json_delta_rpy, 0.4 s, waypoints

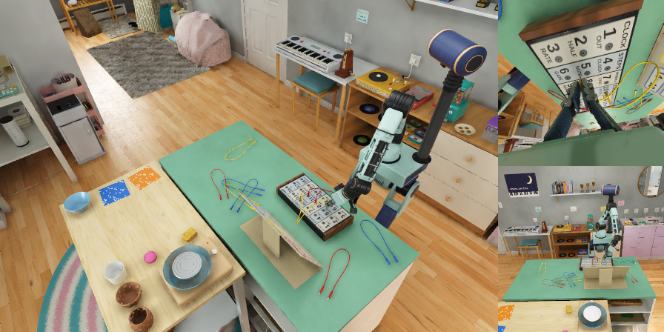R 433 3 105, -1 -49 -87, 100 -3 0, 6. Base. Camera 1300 633 1342, -40 -61 -68, -80 59 -6

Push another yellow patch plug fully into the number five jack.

{"arm": {"position": {"x": 23.1, "y": -17.2, "z": -0.3}, "rotation": {"roll": 0.1, "pitch": 0.1, "yaw": 0.2}, "grip": 0.00}, "base": {"forward": 0.0, "left": 0.4, "turn_left": 0.0}}
